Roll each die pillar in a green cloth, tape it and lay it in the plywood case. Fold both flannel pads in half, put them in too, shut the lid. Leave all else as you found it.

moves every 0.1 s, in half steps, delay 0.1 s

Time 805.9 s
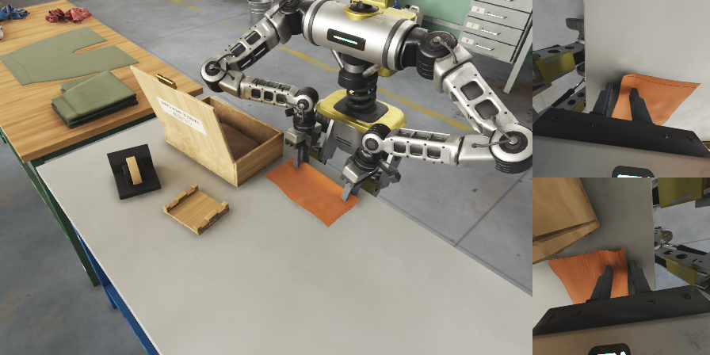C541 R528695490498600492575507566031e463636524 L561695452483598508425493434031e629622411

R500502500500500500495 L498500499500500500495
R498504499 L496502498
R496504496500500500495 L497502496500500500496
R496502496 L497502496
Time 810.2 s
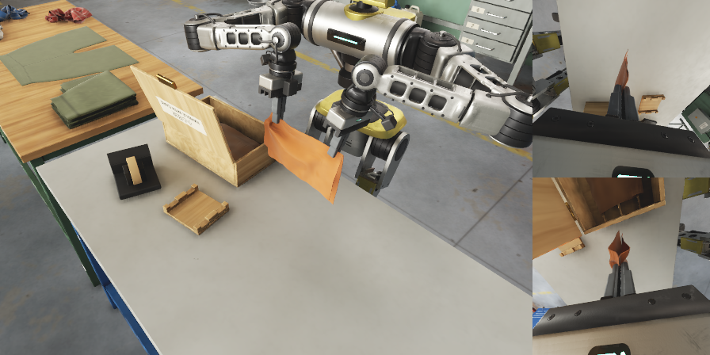C541 R508644472493599486574515566002e455602521 L541644435478597502427485434002e618600405

R450478529496498504500e477466564 L452480534497498505500
R434484548496498504500e474486590 L438486554496498504500
R424488563496498504500 L429488567496496504500
R422492568497496505500 L426492573496496504500e386478513
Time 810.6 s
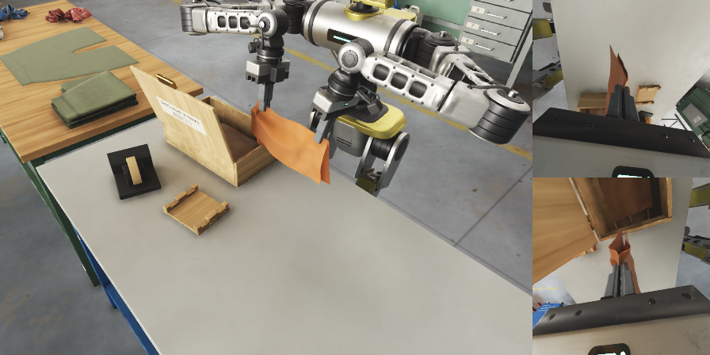C541 R497637477489598482572520567002e450596535 L531637442474596499428480433002e605597404

R423496569497496505500 L429496572496496504500e391478522
R428498565497496505500 L432498569497496505500e398484530
R430500566 L435500568e406486536
R430500566499498502500 L435500568498498504500e411488541
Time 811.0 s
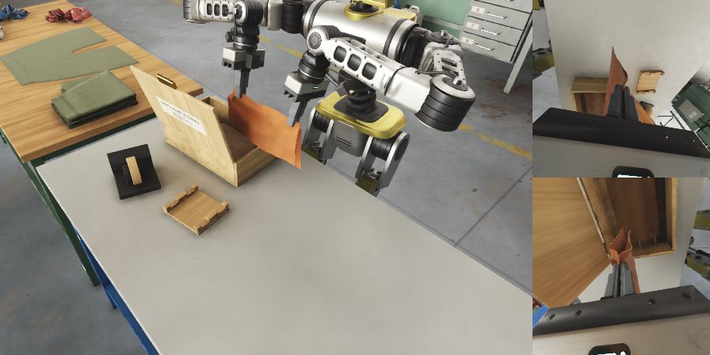C541 R481635492487597479569524568002e449598562 L515636457471596495431476432002e581593408

R430502564496496503500 L437502569498496504500
R433502563 L438502567498496504500
R434502561498496504500 L439502564
R431502558498496504500 L439502561496498503500
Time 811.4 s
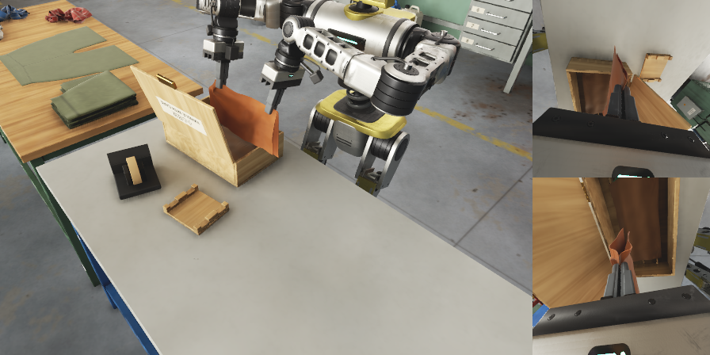C541 R466636506486596478567526569002e456599586 L501636472469595493433473430002e562591419

R430506555496498503500 L435504559496498503500
R428508551496498504500 L431508553496498504500
R429510545496498504500 L431510544497498505500
R439512528497498505500 L442512527497498505500
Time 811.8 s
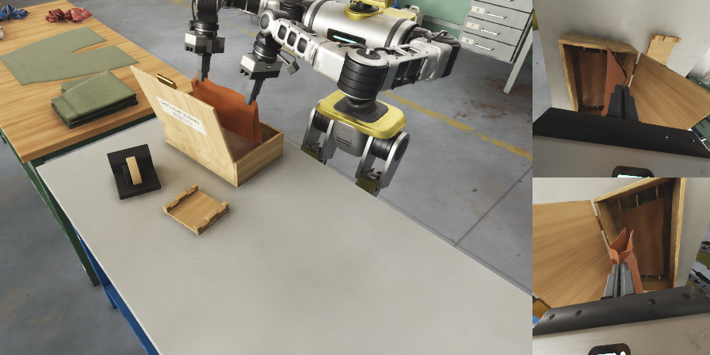C541 R453637517485596475566528570002e467599602 L489637483469594491435471430002e548590432

R454516508497500505500 L457516510496500504500
R467524490495500506500 L469524491495500506500
R476530481493500505500 L477532480495500506500
R483530480495500506500 L484530479496500504500
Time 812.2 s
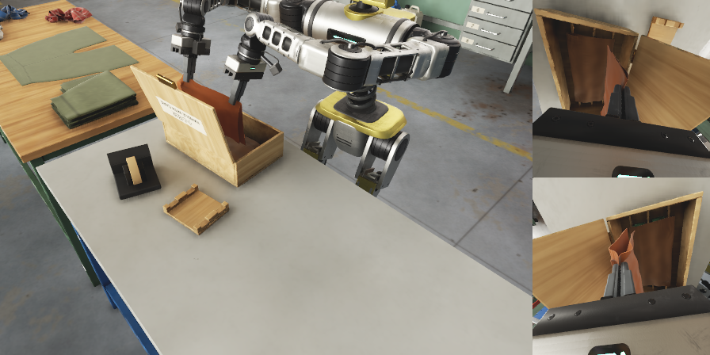C541 R440641521482594472564533570002e470599605 L477641488465593487437466431002e542591440

R490524484 L488524483496500503500
R495512491
R497502496497500501500 L499504497499500502500
R500500500
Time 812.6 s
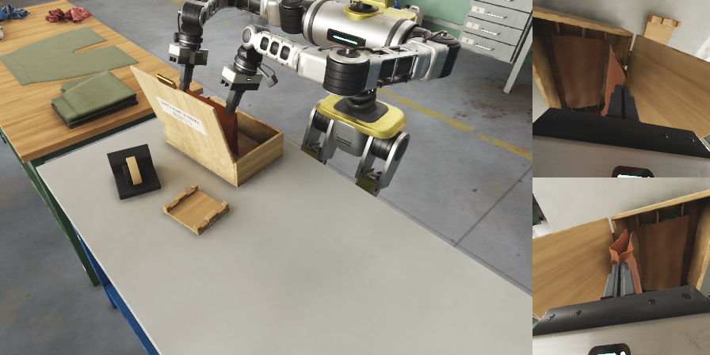C541 R438646518479593470563536569002e468599604 L474646484463592484437463431002e542593439

hold
hold
hold
hold
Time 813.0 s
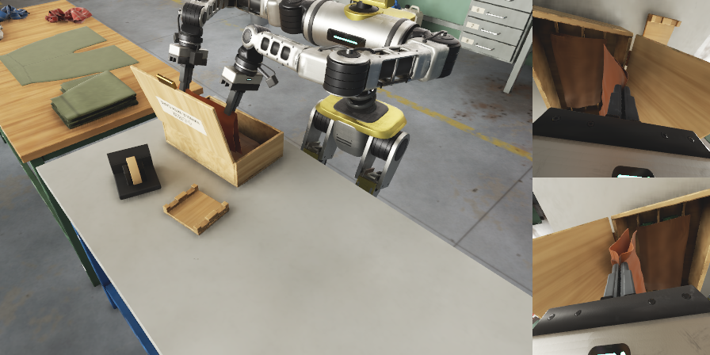C541 R438646518479593469563537568002e469599604 L474646484462591484438462432002e542593439

hold
hold
hold
hold
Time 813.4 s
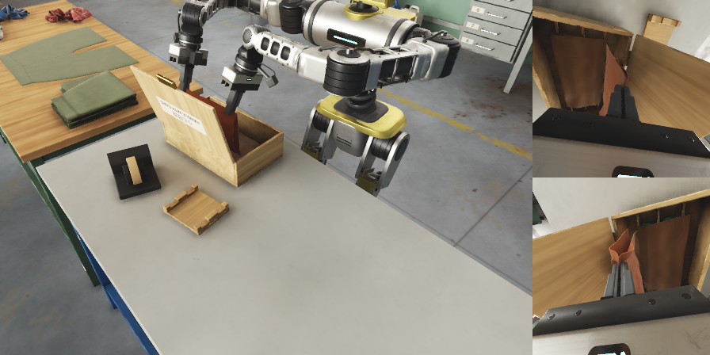C541 R438646518479593469563537568002e469599604 L474646484462591484438462432002e542593439

hold
hold
hold
hold
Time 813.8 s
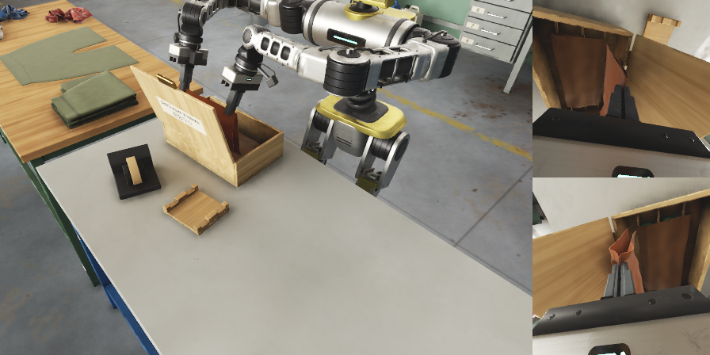C541 R438646518479593469563537568002e469599604 L474646484462591484438462432002e542593439

hold
hold
hold
hold
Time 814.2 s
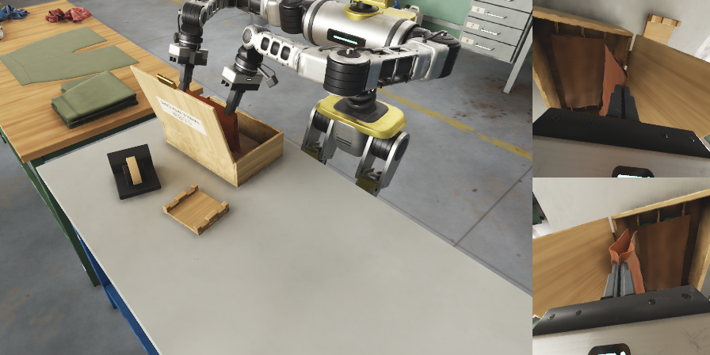C541 R438646518479593469563537568002e469599604 L474646484462591484438462432002e542593439

hold
hold
hold
hold
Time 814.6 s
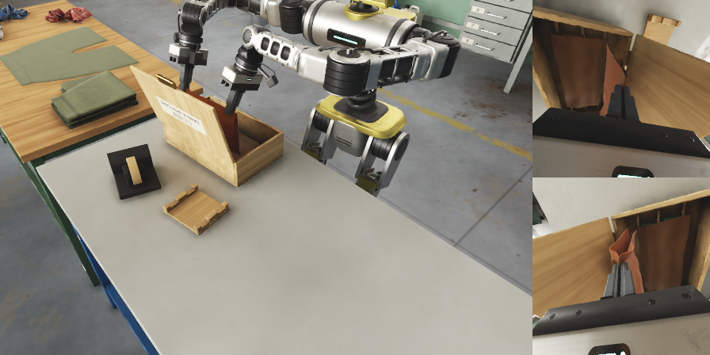C541 R438646518479593469563537568002e469599604 L474646484462591484438462432002e542593439

hold
R492506494 L493506492
R487514487 L487514485
R483524480 L483522480
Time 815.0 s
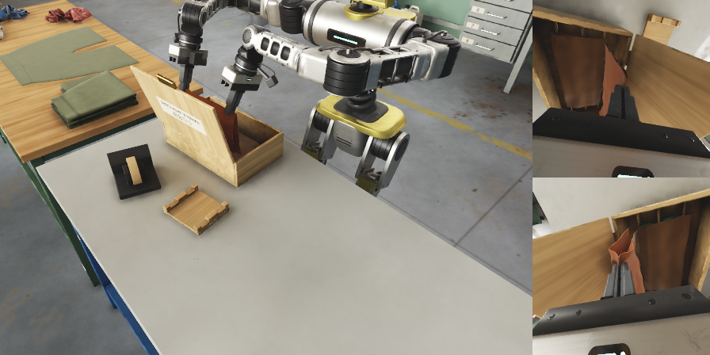C541 R437646517479593469563537568002e468599603 L474646484462591484438462432002e542593439

R483528480501498503500 L481528480
R489530486 L487530487
R496532496 L496530496
R503532504 L503530504
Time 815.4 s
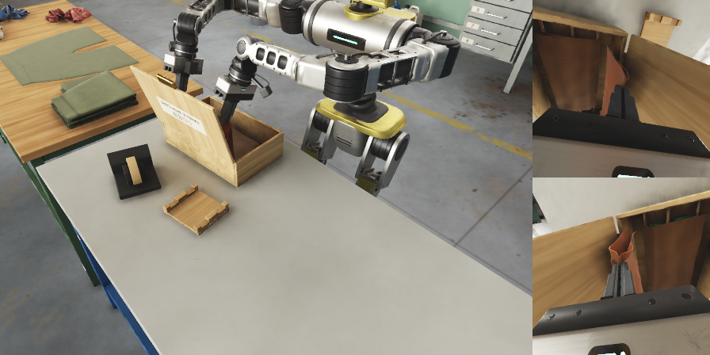C541 R434652513479593469562537569002e465600600 L470652480463591484438463431002e542597438

R506528510 L509528509
R513524515 L514524516502498501500
R519520520501500498500 L519520520503498499500
R526516529 L524518528
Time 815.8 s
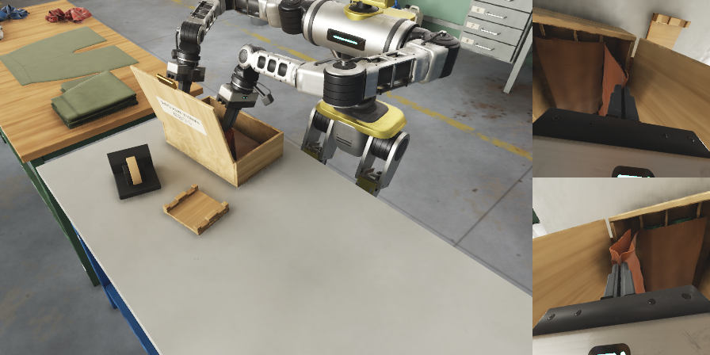C541 R435658515478593469562537569002e466600601 L472657481462591484438463431002e542600439

R530516530501500498500 L529516532501500498500
R529518532502500496500 L529518532502500496500
R525522530504500497500 L526522529504500496500
R524524528504500496500 L526524529504500496500
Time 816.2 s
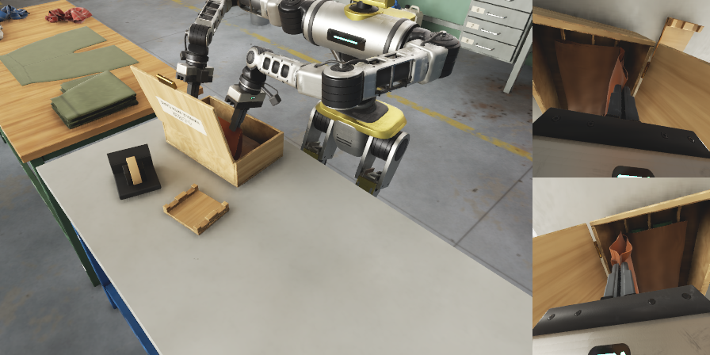C541 R441662521480593470563536569002e471598606 L478662488464592486438465430002e541601440

R524526528504500496500 L526526529504500496500
R526528529504500496500 L524528528504500496500
R524528528506500496500e513500513 L523528525504500496500
R523528525506500496500 L522528524506500496500
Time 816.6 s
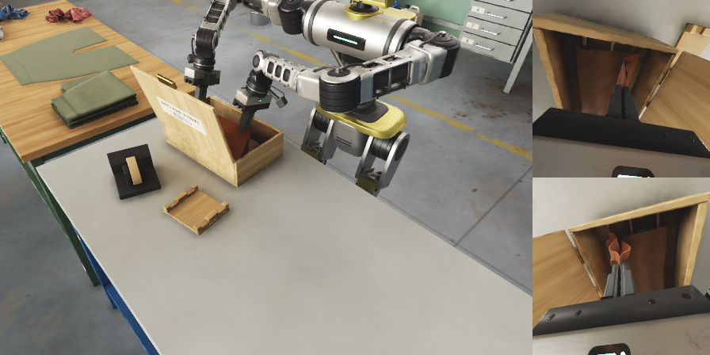C541 R446668528483595473564531570002e474596609 L483667494467594489437469429002e541605441

R520528523505500494500 L522528524507500495500
R520528523505500494500 L520526523505500494500
R518528522507500495500 L521528521505500494500
R517526520507500495500 L518526518507500495500
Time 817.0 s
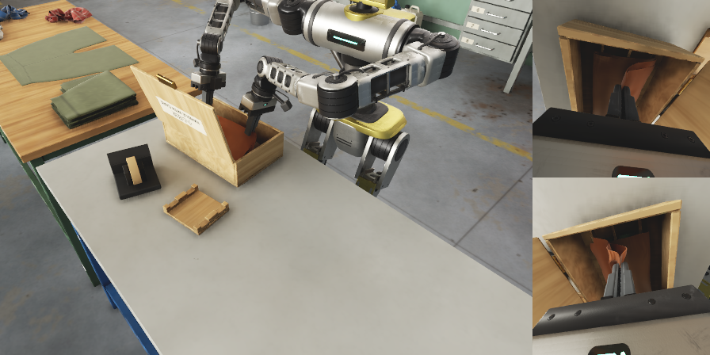C541 R451674533487596477565526572002e476596611 L488673500470595493435475428002e540609442

R516524517508500493500 L516524517508500493500
R515522514508500493500 L513522515508500493500
R512520512508498493500 L512520512508500493500
R508516511507500495500 L509516509507500495500
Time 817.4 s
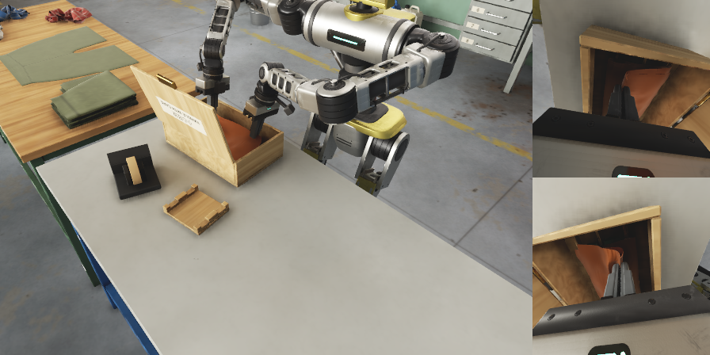C541 R455679536491598483566519573002e475596610 L491679503475597498434482427002e541613443

R505510507504500496500 L506510505504500496500
R503504504504500497500
hold
L500500500
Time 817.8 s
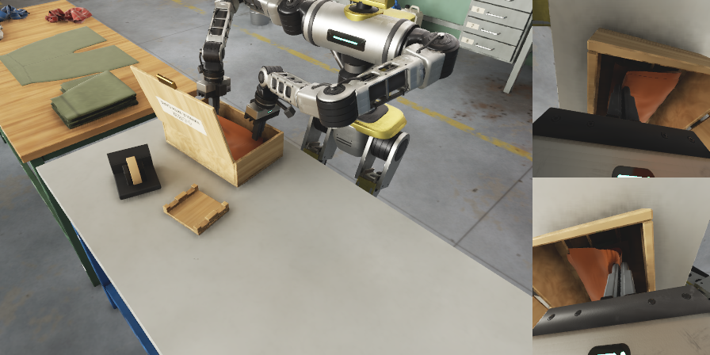C541 R456681538495599486566514574002e474596609 L493681505478598501434486426002e541615443

hold
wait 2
R500500500500500500510 L500500500500502500509
R500498500500500500520 L501500503500502500520
R501496498 L501496503
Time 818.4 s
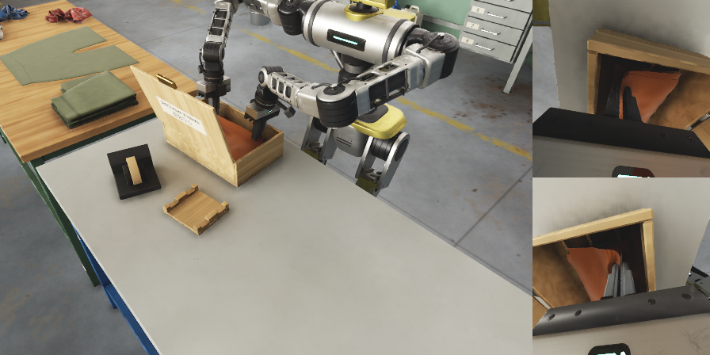C541 R456681538495599487566514574012e474596609 L493681505478598502433486427011e541615443

R501492498501500498507 L500492500503500499507
R501488498 L499488497504500497500
R499484497504500497504 L497484496504500497504
R496474498504500497500 L496472498504500497500
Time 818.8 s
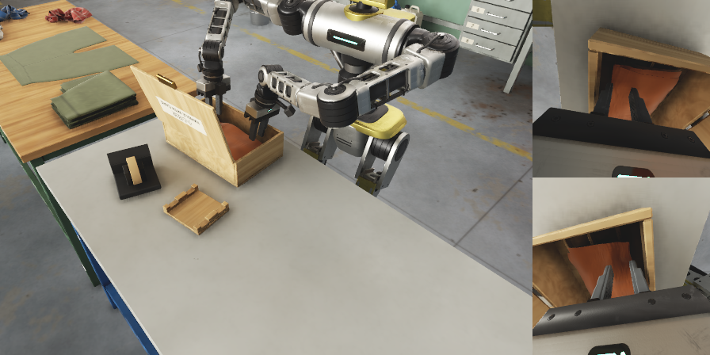C541 R456680538495599487566513574029e474596609 L493680505479598503433488427029e541615442

R496464496504500497505 L496462496504500497504
R496452496504500497500 L496452496504500497500
R495444493504500497500 L496446496502500496500
R496450496502500496500 L496450496502500496500
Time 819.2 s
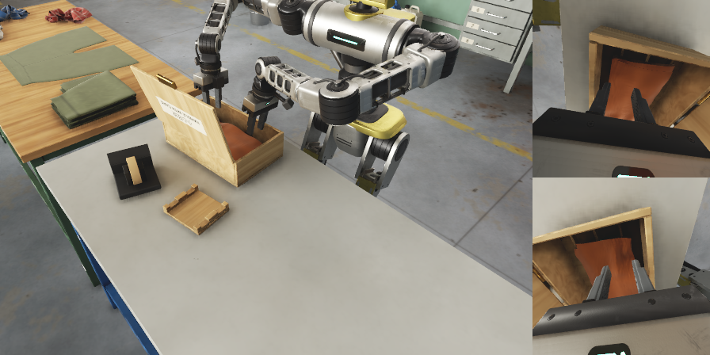C541 R455674537497599489567510574038e474596609 L492673504481598505433491426037e542611441

R496462496502500496500 L496462496
R496480498 L497480496
R499494497500500500503 L500494500500500500503
R500500500 L500500500
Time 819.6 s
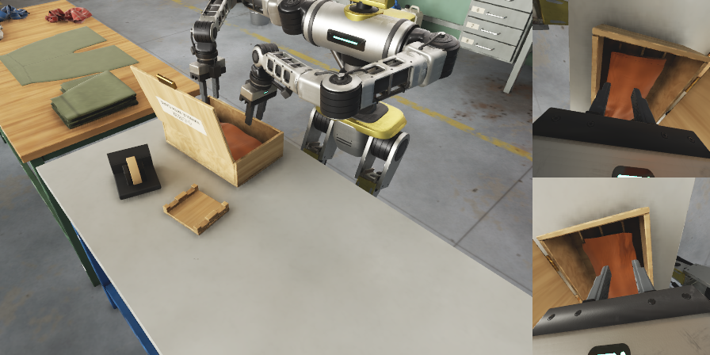C541 R454664536499600491567507574038e474596609 L491664503482598506433493426037e542607440

L500500500
hold
hold
R496502498499500502494 L510490485500500500503
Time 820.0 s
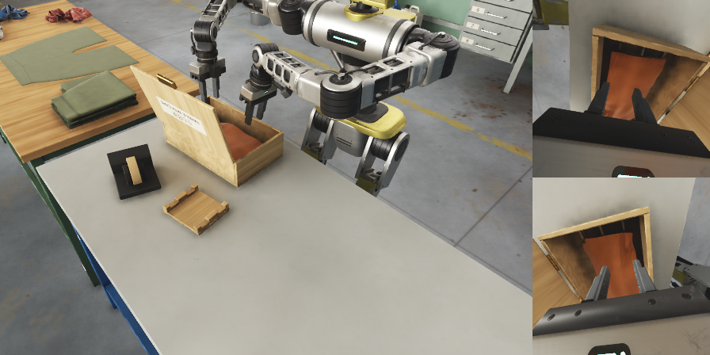C541 R454664536499600491567507574041e475596609 L491664503482598506433493426040e542607440

R490504493498500504486 L520480468500500500510
R486508488496500504500 L533470447
R481510488493500505491 L543468432501500498504
R481512488492500507500 L549472424502502496500
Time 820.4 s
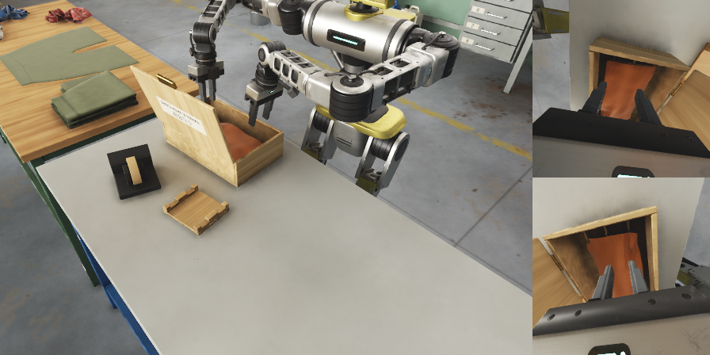C541 R452665535497599488567511574018e474597609 L496659495482598507433493426054e546605434

R482514487494500508495 L552476423502506496505
R482516487495500506500 L552480423500508496500
R480516486496500504496 L552482421501508494505
R480518486496500504500 L555486420501506494500
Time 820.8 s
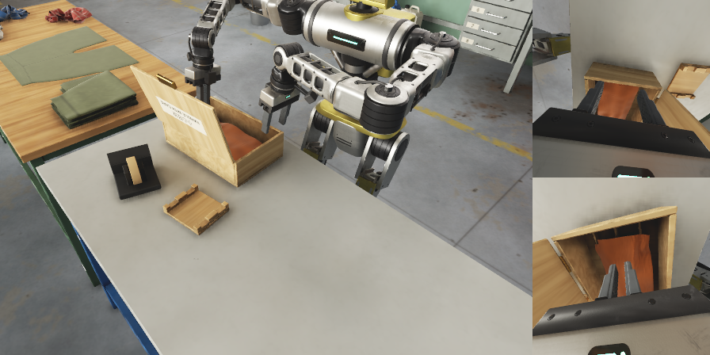C541 R448668532492598484566517573008e473597608 L507654478485599508430495429065e560603419

R482520487496500503500 L555488420501506494505
R484522488496500503500 L558492424501506494500
R484524488496500503492 L559494426503506495503
R486522488496500504500 L562498428500504496500
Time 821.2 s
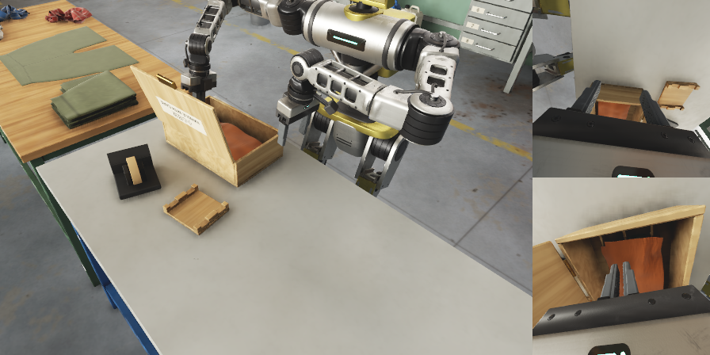C541 R444673529490598481565521573000e470598606 L520651461489599510426499433072e578602409

R487520489 L565500427498502495503
R492520494 L566500430497502496500
R493520496499500502500 L568500431497500496503
R496518496 L569500432496500496500
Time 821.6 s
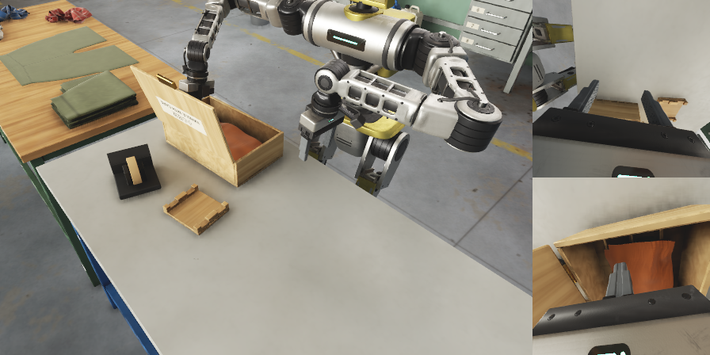C541 R442677527488597479565523572000e468600603 L534651445492599510425500434078e598602404

R496514496 L568500435
R496512498 L556500450497500496500
R498508499 L542500465
R500506500 L522500482
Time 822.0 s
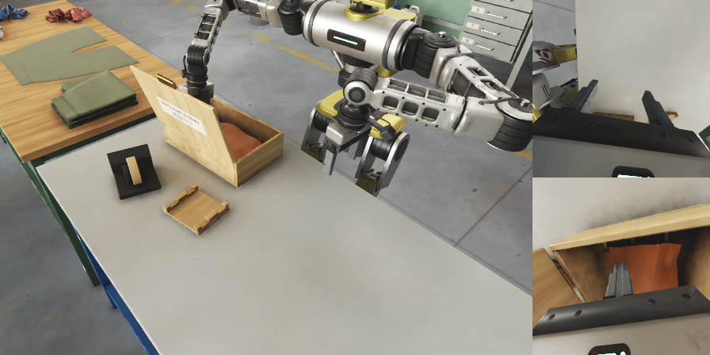C541 R441680526487597479565524572000e467601602 L546651434494600508425500434078e617603405

hold
R500500500
L498500499
R500500500
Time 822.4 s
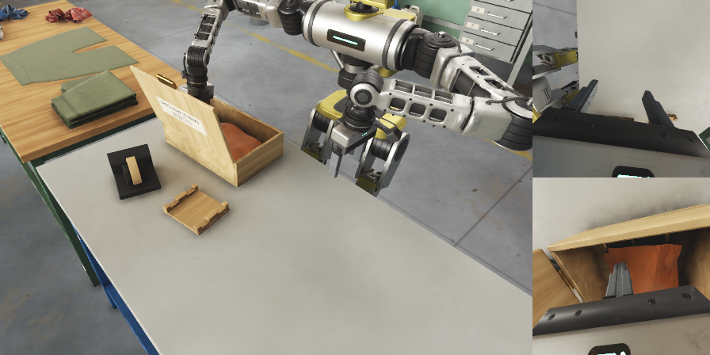C541 R441681526487597479565524572000e467601602 L549651432494600507425501434078e620602405

R500504500
R500508500
R500508500
R500508500
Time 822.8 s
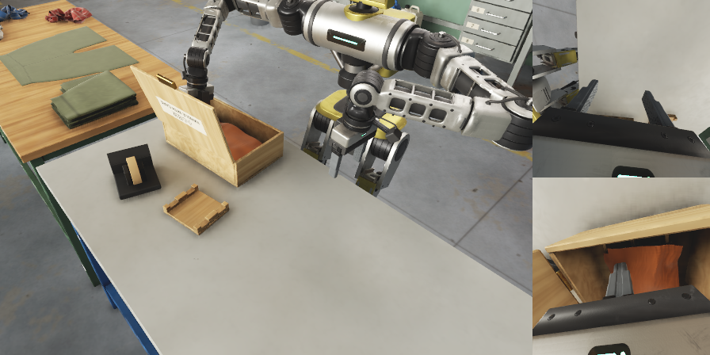C541 R441682526487597479565524572000e467601602 L549651431495600507425501434078e620602405

R500508500
R500508500
R500506500
R500504500
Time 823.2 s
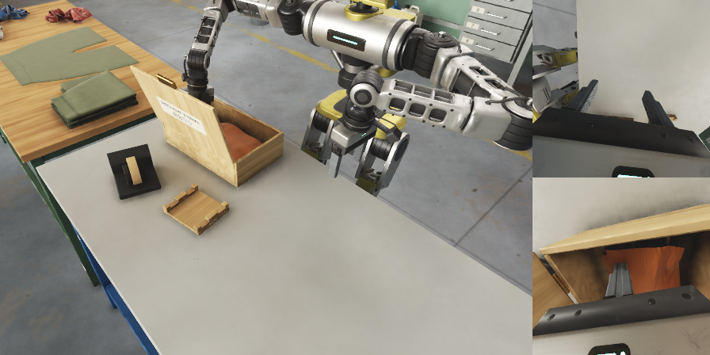C541 R441683526487597479565524572000e466601601 L549651431495600507425501434078e620602405

R500504500
R499506502
R499506502
R500504500
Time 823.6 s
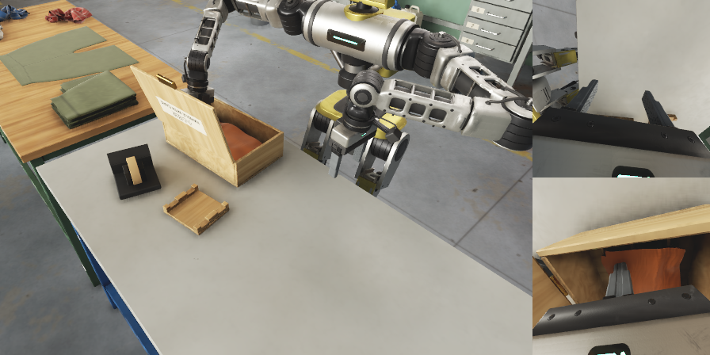C541 R441684526487597479565524572000e466602601 L549651431495600507425501434078e620602405

R501504498
R500504500
R500504500
R500504500
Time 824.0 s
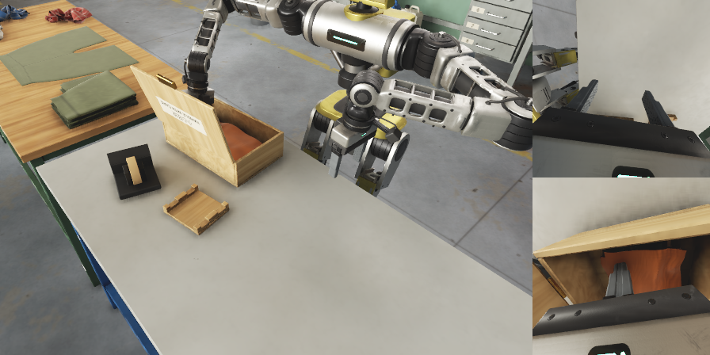C541 R441685526487597479565524572000e466602601 L549651431495600507425501434078e620602405

hold
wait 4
R499500497
R497500492
R496498489
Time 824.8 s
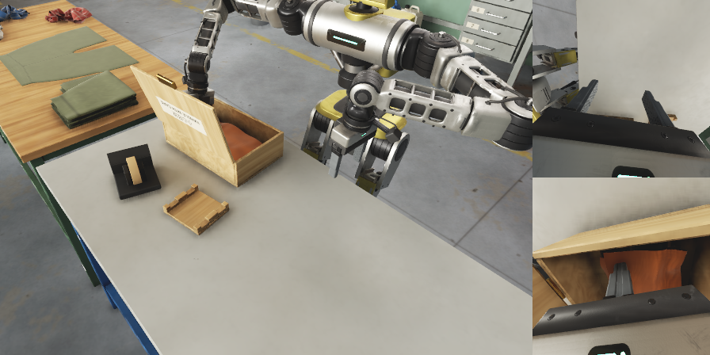C541 R441686526487597479565524572000e466602601 L549651431495600507425501434078e620602405

R497498492
R497500492
R497500492
R497500492
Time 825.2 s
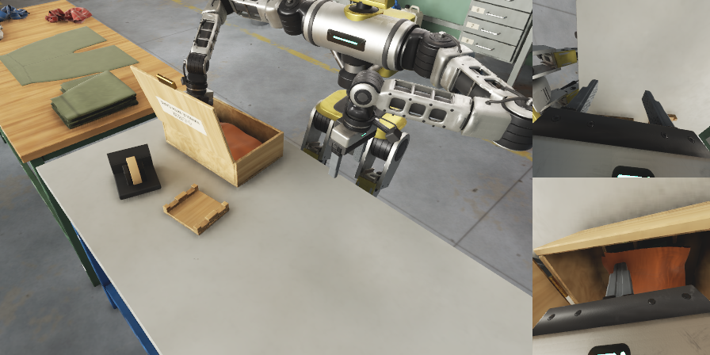C541 R440686524487597479565524572000e464603599 L549651431495600507425501434078e620602405

R497500492
hold
hold
R500500500
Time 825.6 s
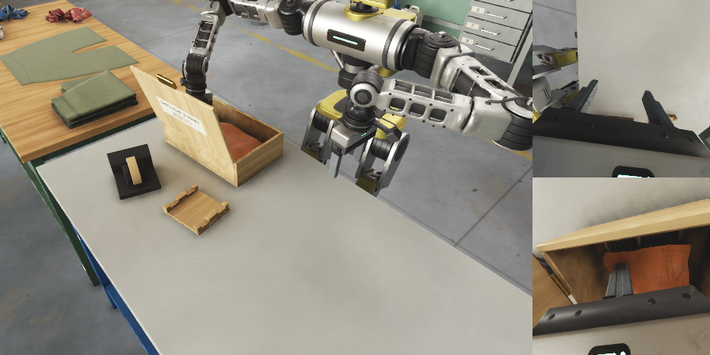C541 R440685523487597479565524572000e464604598 L549651431495600507425501434078e620602405

hold
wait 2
R500496500e498494499 L500496500e500488500
R500482500e498480499 L500482500e500474500
R498466499e500464500 L500466500e500462500
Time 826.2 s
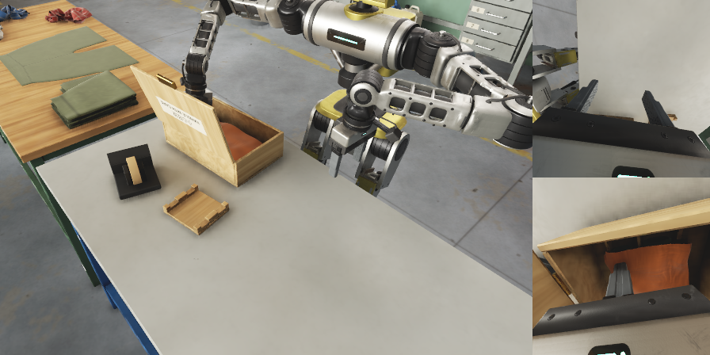C541 R440685523487597479565524572000e464603598 L549650431495600507425501434078e620602405

R500454500e500456500 L500454500e500456500
R500452500e500454500 L500452500e500454500
R500458500e500456500 L500458500e500456500
R500472500e498468499 L500472500e500468500
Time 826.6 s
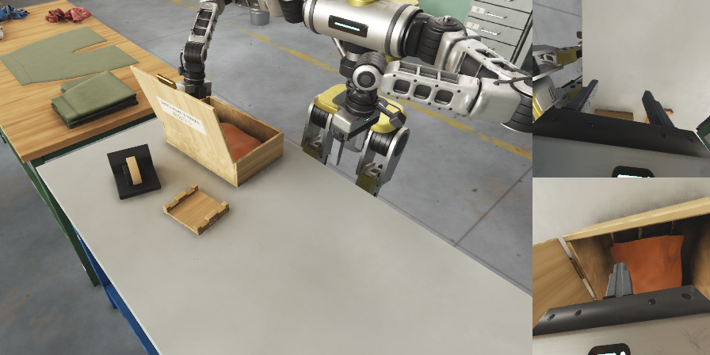C541 R440675523487597479565524572000e464594598 L549640431494600507425501434078e620593405

R500490500
hold
hold
hold
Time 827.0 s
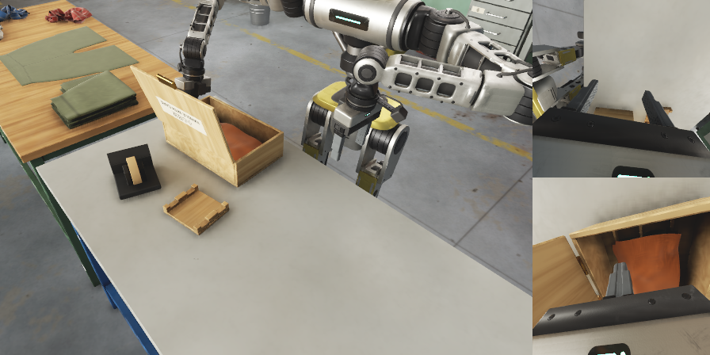C541 R440673523487597479565524572000e464590598 L549638431495600507425501434078e620589405

hold
R501480498498500499510
R503458495498500499509
R504432491496500500500
R505416485496500500504
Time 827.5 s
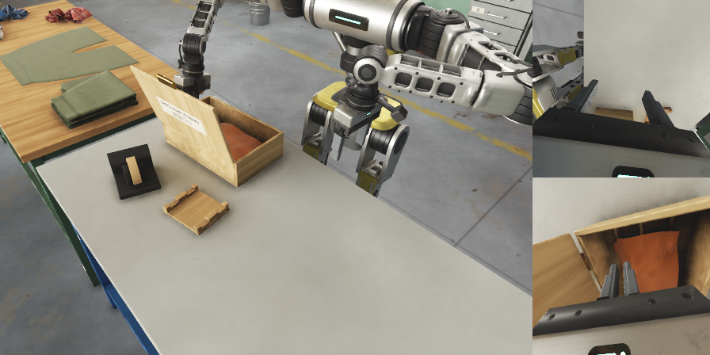C541 R440670523488597478565524572010e464589599 L549638431495600507425501434078e620589405

R504410482496500500500
R506410479495498497504
R507410477495498497500
R509408473496498500505
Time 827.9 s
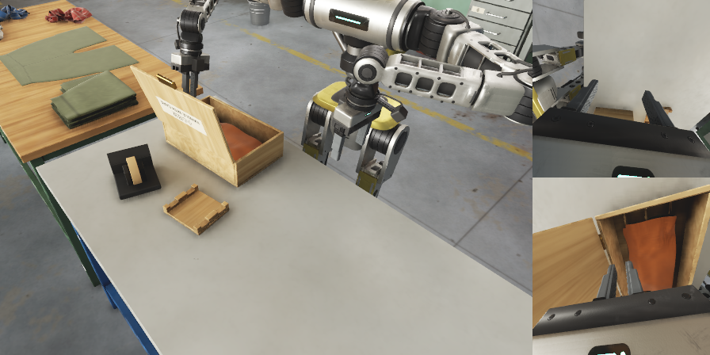C541 R441649519488596474565527571017e466587601 L549638431495600507425501434078e620589405

R510406467494500499500
R510404462494500499504
R507412459494498499500
R505420458494498499500e471496459
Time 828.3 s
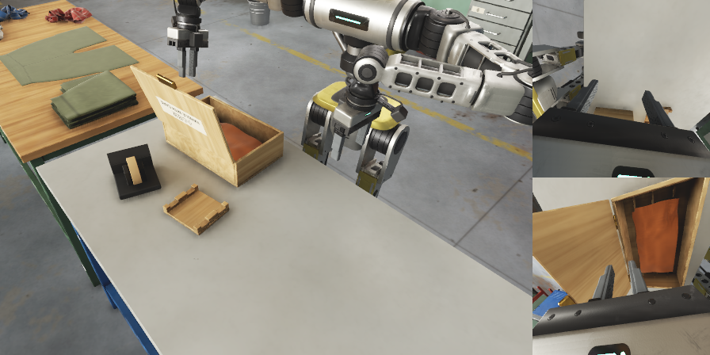C541 R443629512489595470564530570026e464587598 L549638431495600507425501434078e620589405

R502436456496498500500
R498450454495500502504
R492460449495500502500
R487462445494498499500
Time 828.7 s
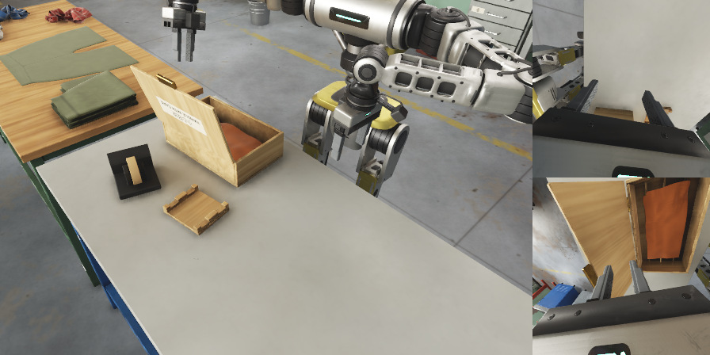C541 R444615504489594467563532570030e457587589 L549638431495600507425501434078e620588405

R480468441493498501500
R477476439e483480449
R478486449497500501500
R485492463497500501503
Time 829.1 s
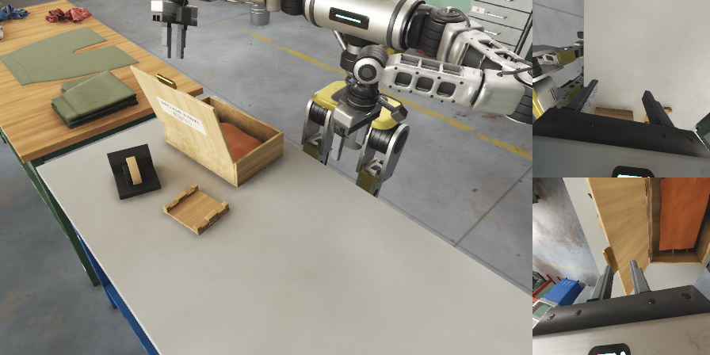C541 R440608490489592463563536569030e452585576 L549638431495600507425501434078e620588405

R492500480497500501500
R496500494 L500500500
hold
hold
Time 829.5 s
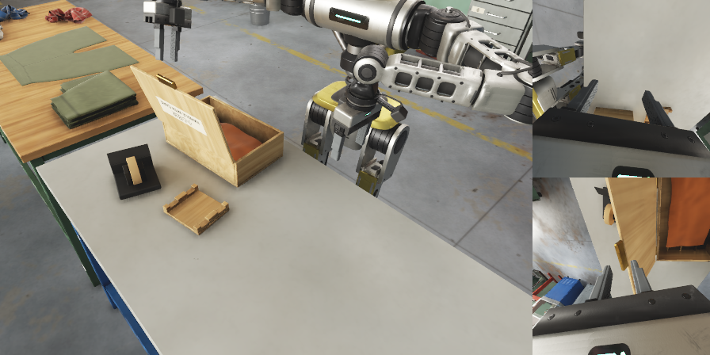C541 R437607485488591461563537569033e451584572 L549638431495600507425501434078e620588405

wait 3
R498500499 B499500500
R496500496 B497500500
R495500493 B495500500
R493500492 B494500500
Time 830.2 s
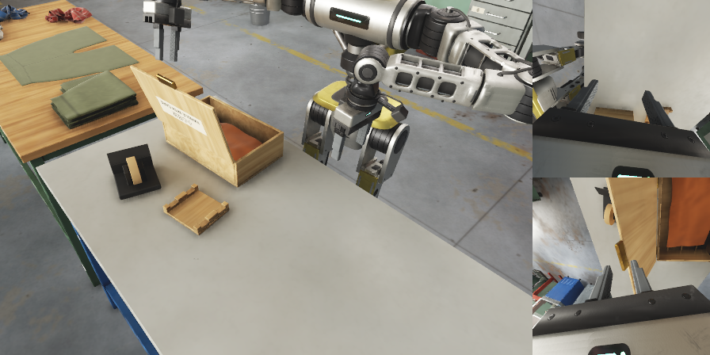C541 R437607485488591461563537569033e451584572 L549638432495600507425501434078e621588406

R492500489 B493500500
R488500488 B492500500
R487500487 B490500500
R486500484 B489500500
